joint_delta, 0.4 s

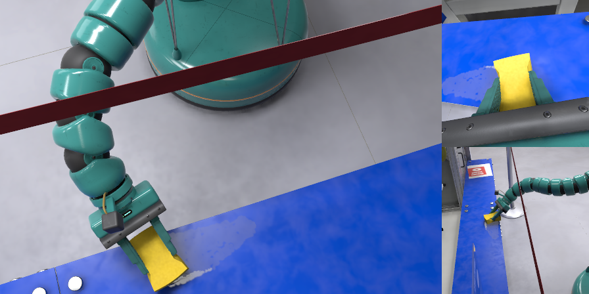R joints 87 4 -34 12 164 22 -78, 731 -374 37, 75 22 -63, 28 -96 0, 45. Torso joints 552. Camera 841 -304 830, -31 11 -94, 31 95 1

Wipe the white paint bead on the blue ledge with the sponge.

R521525515471510447643498
